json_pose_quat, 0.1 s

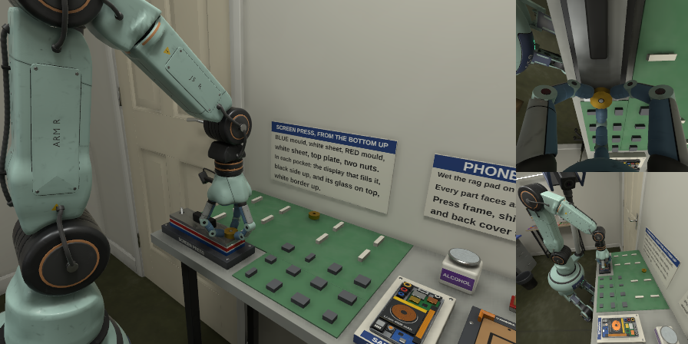R 265 121 42, 0 1 -100, 100 2 0, 28, tips 0 -21 133, 19 11 133, -20 11 133. Base. Camera 147 -530 422, 25 91 -33, 96 -27 0
{"arm": {"position": [0.265, 0.121, 0.042], "rotation": [0.001, -0.700, -0.714, -0.003], "gripper": 0.028, "thumb": [0.000, -0.021, 0.133], "index": [0.019, 0.011, 0.133], "middle": [-0.020, 0.011, 0.133]}, "base": [0.000, 0.000, 0.000]}

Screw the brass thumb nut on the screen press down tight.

{"arm": {"rotation": [0.001, -0.725, -0.689, -0.003], "gripper": 0.027, "thumb": [0.000, -0.022, 0.132], "index": [0.016, 0.009, 0.132], "middle": [-0.019, 0.011, 0.132]}}
